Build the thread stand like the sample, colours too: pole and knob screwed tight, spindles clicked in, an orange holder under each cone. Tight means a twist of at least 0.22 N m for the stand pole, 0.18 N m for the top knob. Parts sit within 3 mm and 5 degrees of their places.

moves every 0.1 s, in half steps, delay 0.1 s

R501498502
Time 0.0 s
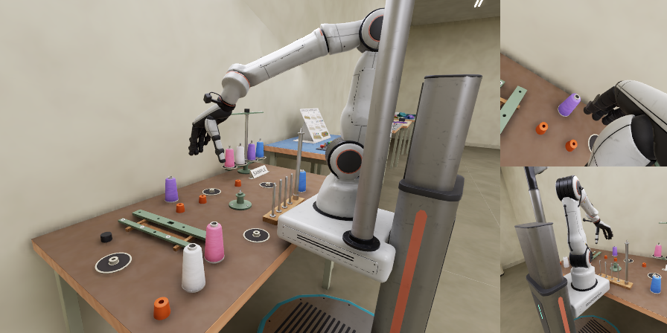C515 R461551478501600500425500566136t521485675i530648677m506649678r482650673l460647646e585453441

hold
R503500501i501500500m501500500r500485502l500497502
Ri503500500m502500500r501441491l502469509
Rm503500500r502417458l509424494
Ri502501500r503434425l510416453
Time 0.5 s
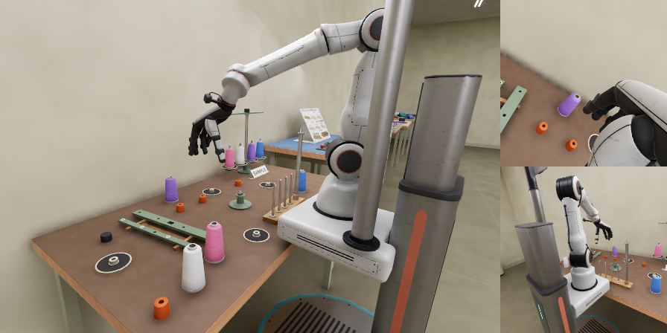C515 R462551478501600500425501566136t521485675i533648677m508649678r483585658l464604654e585453441

Rr502472437l506450436
Rr501496470l501488454
Rr501500493l500502481
Rr500500497
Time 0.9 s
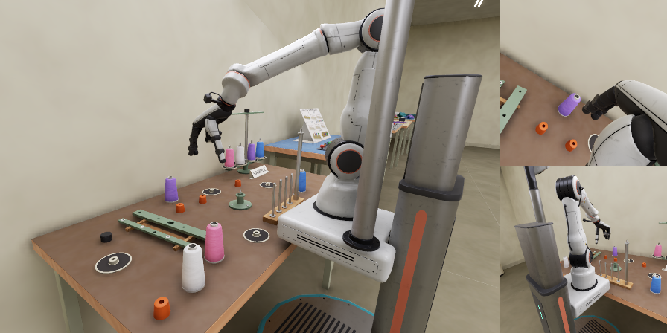C515 R462551478501600500425500566136t521484675i533648677m509649678r485557596l469554590e586453441

Rl501501496 B497502500
B489508500
R502498499 B479516500
B469523500
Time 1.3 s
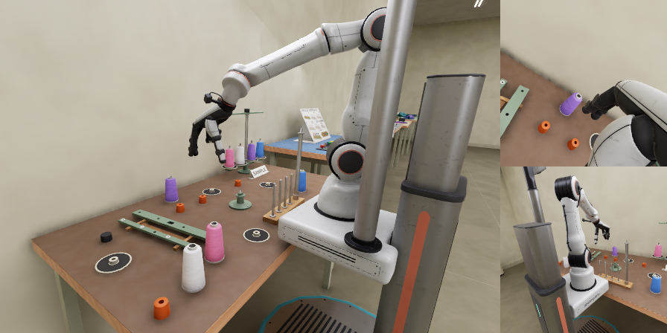C515 R463551473501600499425501566136t521484675i533648677m509649678r486557594l470555585e587453435

B461528500
B454533500
B451536500
B451536500
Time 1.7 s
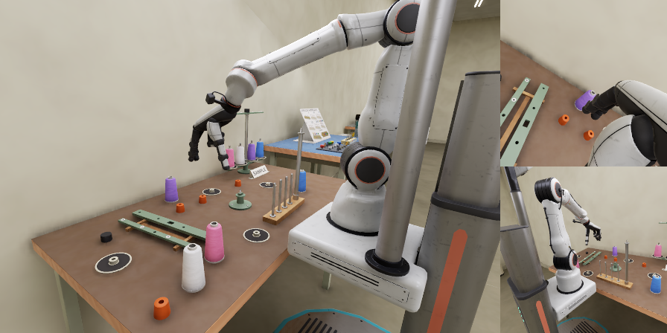C515 R467551452501600500425501566136t521484675i533648677m509649678r486557594l470555585e591453418

B451536500
B454534500
B461529500
B468523499
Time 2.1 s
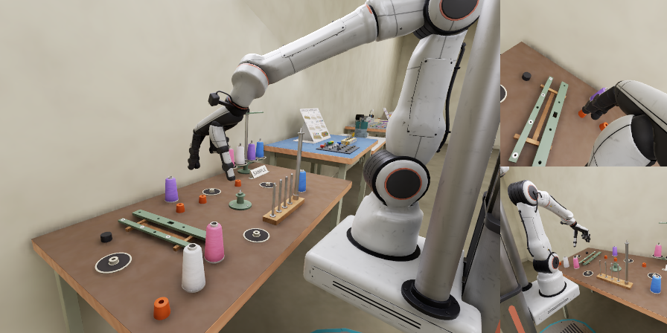C515 R473551427501600500425500566136t521484675i533648677m509649678r486557594l470555585e596453393

B477516500
B487509500
hold
hold
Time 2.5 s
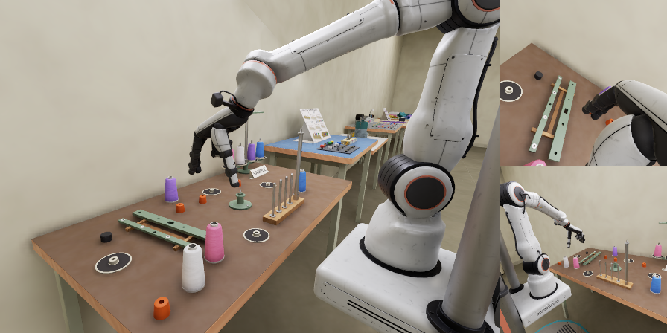C515 R475551417500600500425500566136t521484675i533648677m509649678r486557594l470555585e599453380

hold
hold
hold
hold
R498490504500508500500t500502501i501497501m500498500
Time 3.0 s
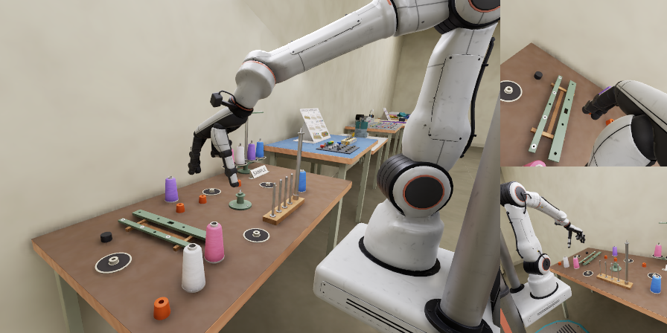C515 R475551417501600500425501566136t521484675i533648677m509649678r486557594l470555585e599453380

R492480506500516500500t500507502i501492501m500492500
R481472511500524500500t500513501i500488500m500488500
R469468519500528500500t500513501i500493499m500488500
R460470527500528500500i500497498m500488500
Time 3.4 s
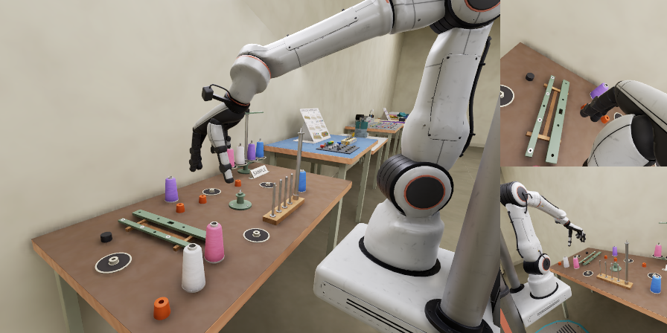C515 R473547418500600500433500574127t521491677i534637680m509641678r486557594l470555585e596453381

R459480533500528500500i500494499m500488500
R457492537500528500500t500503498i500489500m500488500
R457502537500528500500t500508499i500489500m500488500
R458514538502528499500t500510500i500489500m500488500
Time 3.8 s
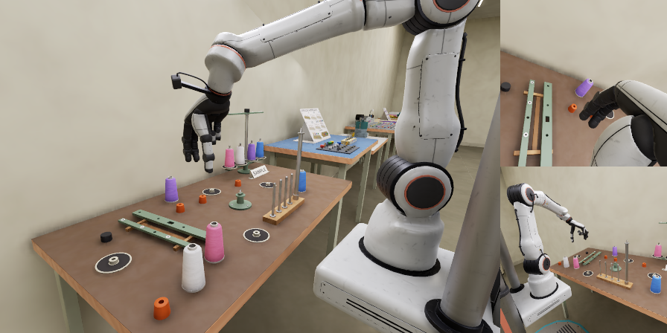C515 R462543426500600499453501588100t521503677i534626678m509623678r486557594l470555585e579453384

R458524538503528501500t500512500i500489500m500488500
R461532539501528502500t500511500i500489500m500488500
R465538537501528502500t500510500i500488500m500495500
R465546537501528502500t500510500i500494500m500495500
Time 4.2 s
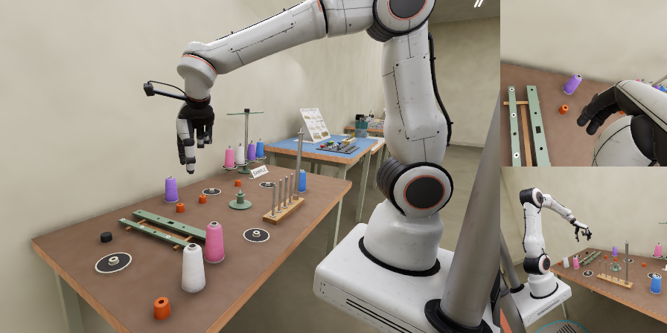C515 R454548433501600499471501596074t521516677i533613678m509609678r486557594l470555585e566456386

R466552535501528502500t500510500i500494500m500496500
R469556536503528501500t500502500m500497500
R469560533503528501500t501514498i499489499m500491498r500501497l500501497
R471562532501528502500t500503500i500499500m500499500r500501500l501500500
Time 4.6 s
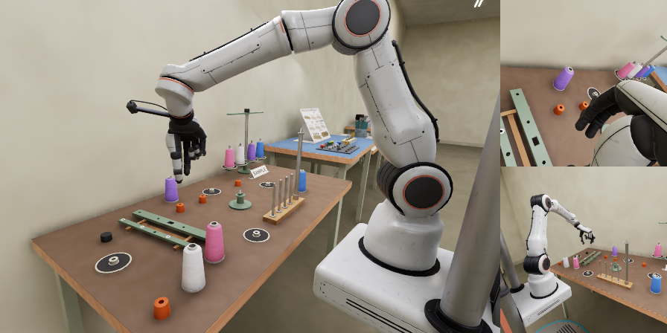C515 R446560441501600499493501600056t521526677i533604678m509603678r486557594l470555585e550463390

R472562529501528502500t500508499i500497499m500497499r501500500l501500500
R474560525501528502500t499497501i501504500m500504501r500500502l500500501
R474564523500528500500
R478562518500528500500
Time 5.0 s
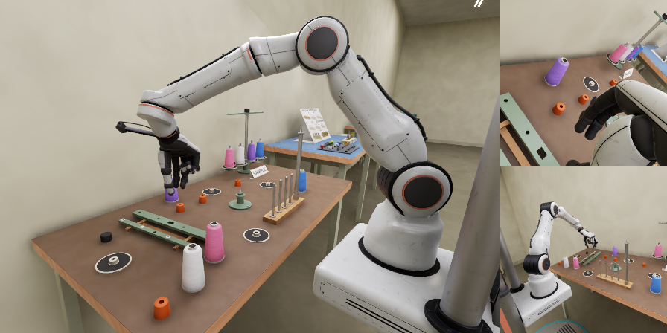C515 R438576448500600500518500598047t521532676i534601678m509601677r486557593l470556584e531477395

R480558514501528502500
R486556507501528502500
R491556504501528502500
R496548501501522502500
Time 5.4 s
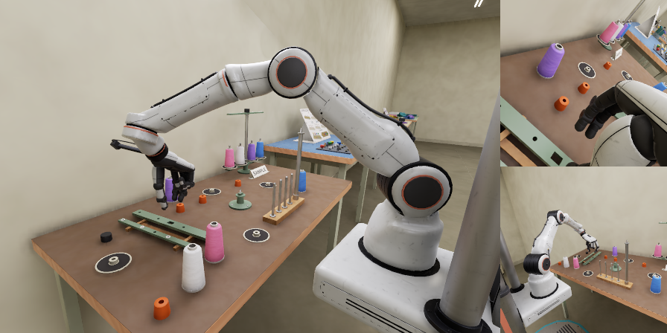C515 R434589451500600500539500592051t521530677i534602678m509603678r486557594l469556584e519490398

R499536498500516500500
R502518499
R503506501498502501500
hold
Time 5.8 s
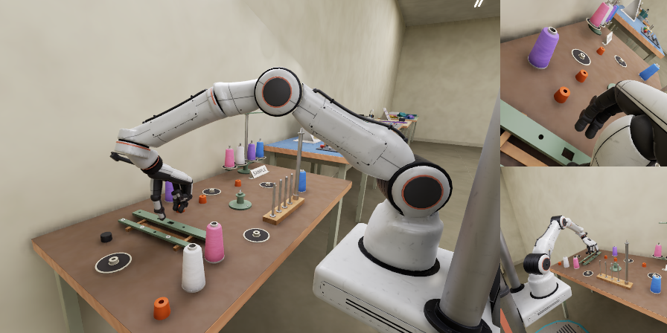C515 R433596451501600500548499587051t521530677i534602678m509603678r486557594l469556584e516495399

hold
hold
hold
R503494501
hold
